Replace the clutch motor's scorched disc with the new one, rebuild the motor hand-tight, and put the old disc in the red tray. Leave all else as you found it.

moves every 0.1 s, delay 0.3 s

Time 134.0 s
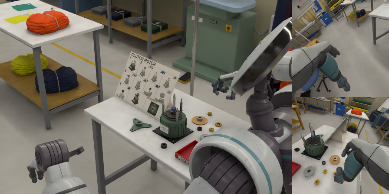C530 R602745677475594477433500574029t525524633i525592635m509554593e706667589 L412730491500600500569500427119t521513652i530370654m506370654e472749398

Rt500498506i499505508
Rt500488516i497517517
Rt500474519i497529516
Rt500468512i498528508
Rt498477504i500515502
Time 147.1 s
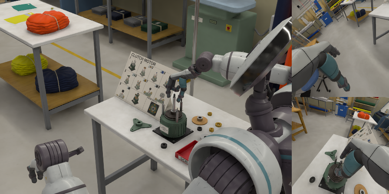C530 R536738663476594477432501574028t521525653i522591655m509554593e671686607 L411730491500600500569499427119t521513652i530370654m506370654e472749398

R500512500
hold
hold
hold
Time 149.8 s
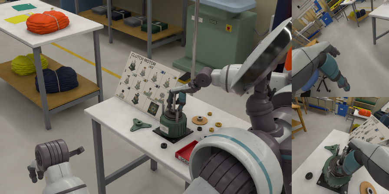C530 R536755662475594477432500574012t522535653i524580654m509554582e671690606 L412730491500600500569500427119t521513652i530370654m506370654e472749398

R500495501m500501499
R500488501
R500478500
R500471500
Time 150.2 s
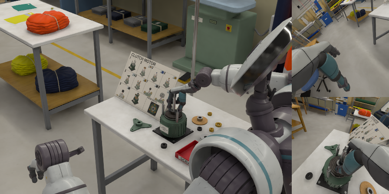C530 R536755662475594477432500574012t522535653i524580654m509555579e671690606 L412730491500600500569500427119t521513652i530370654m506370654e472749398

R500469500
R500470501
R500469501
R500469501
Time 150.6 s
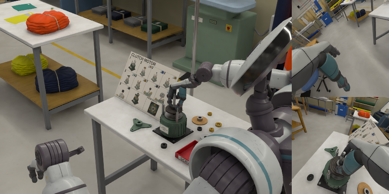C530 R536746662475594477432500574013t522534653i524580654m509556579e672688607 L412730492500600500569500427119t521513652i530370654m506370654e472749398

R500470501e500489502
R500470501e500488502
R500470501
R500473501
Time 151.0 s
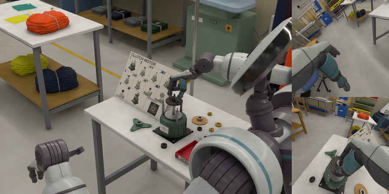C530 R536734662475594477432500574013t522534653i524580654m509556579e672685607 L412730491500600500569500427119t521513652i530370654m506370654e472749398

R500484500
Rt503517495
hold
hold
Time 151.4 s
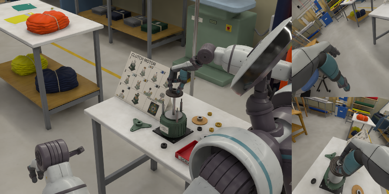C530 R536722663475594477432500574013t521534653i524580654m509556579e672681608 L412730492500600500569500427119t521513652i530370654m506370654e472749398

R513500500
R527499501
R545499501
R556499500
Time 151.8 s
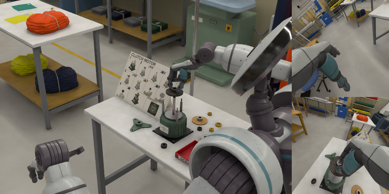C530 R537722662475594477432500574013t522535653i524580654m509556579e672681608 L412730492500600500569500427119t521513652i530370654m506370654e472749398

R563499501
R563498501
R563500501
R563500501
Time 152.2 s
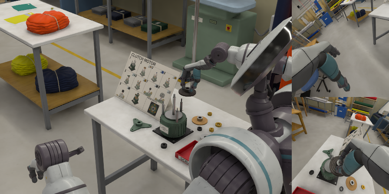C530 R556722663475594478433500574013t522535653i524580654m509556579e686677602 L412730492500600500569500427119t521513652i530370654m506370654e472749398

R563500501499500500500
R563501501
R563505501
R562509501e526479472
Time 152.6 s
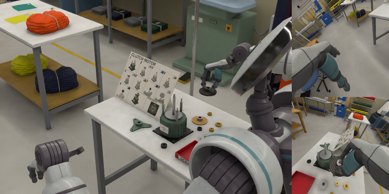C530 R583722663475594478433499574013t522535653i524580654m509556579e704667590 L412730492500600500569500427119t521513652i530370654m506370654e472749398

R560517501499499500500e521485475
R556524501e517490479
R550535501499500500500
R541543502
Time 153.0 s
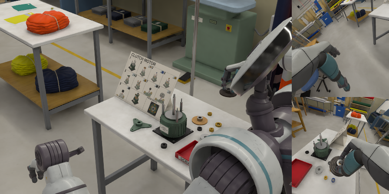C530 R609725664475594478433500574013t522535653i524580654m509556579e717656578 L412730491500600500569500427119t521513652i530370654m506370654e472749398

R528555501
R514559500
R505562499
R502562500
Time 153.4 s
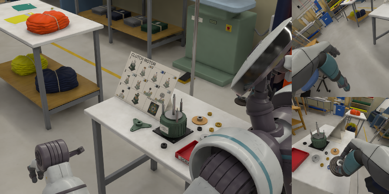C530 R629741664475594477432500574013t522535653i524580654m509556579e722653571 L412730491500600500569500427119t521513652i530370654m506370654e472749398

R500559500
R500553500
R500539500
R500525500
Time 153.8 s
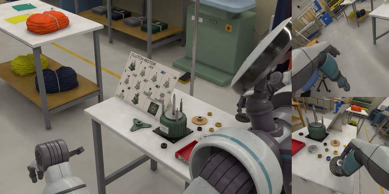C530 R631767664475594476432500574013t522535653i524580654m509556579e718659577 L412730492500600500569500427119t521513652i530370654m506370654e472749398

R500515499
R500512499
R500507500
hold
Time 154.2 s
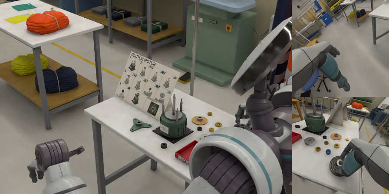C530 R631782664475594477432500574013t522535653i524580654m509556579e713665582 L412730492500600500569500427119t521513652i530370654m506370654e472749398

hold
hold
hold
hold
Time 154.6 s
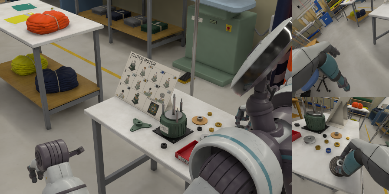C530 R631784664475594477432500574013t523534653i524580654m509556579e712666583 L412730491500600500569500427119t521513652i530370654m506370654e472749398

hold
hold
hold
hold
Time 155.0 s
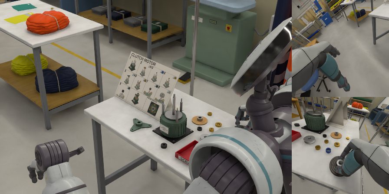C530 R631784664475594477432500574013t523534653i524580654m509556579e712666583 L412730491500600500569500427119t521513652i530370654m506370654e472749398

hold
hold
hold
hold
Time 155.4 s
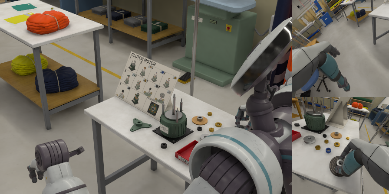C530 R631784664475594477432500574013t523534653i524580654m509556579e712666583 L412730491500600500569500427119t521513652i530370654m506370654e472749398

hold
hold
hold
R500501500t502513497i501488497
